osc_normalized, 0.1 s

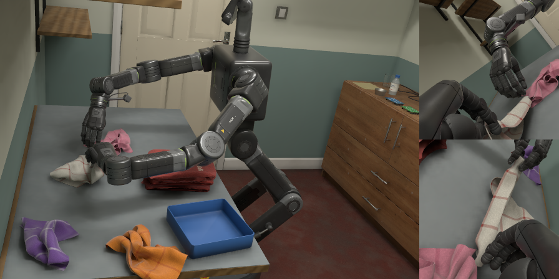R 563 119 46, 6 -3 -100, 17 99 -2, 23, tips 15 27 124, 21 66 125, 4 66 125, -12 67 121, -27 69 109. L 551 354 87, 17 -62 -77, -20 74 -64, 0, tips 6 -61 117, 22 -49 123, 3 -72 128, -12 -55 121, -28 -57 109. Base. Camera 600 1678 784, -27 -88 -40, -96 23 13

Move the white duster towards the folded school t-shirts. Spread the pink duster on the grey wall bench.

[0.000, 0.004, -0.034, 0.004, -0.002, -0.002, 0.51, 0.000, 0.000, 0.000, 0.000, 0.000, 0.000, 0.000, 0.000, 0.000, 0.000, 0.000, 0.000, 0.000, 0.000, 0.000, 0.000, 0.000, 0.000, 0.000, 0.000, 0.000, 1.00, 0.000, 0.000, 0.000, 0.000, 0.000, 0.000, 0.000, 0.000, 0.000, 0.000, 0.000, 0.000, 0.000, 0.000, 0.000, 0.000, 0.000, 0.000]
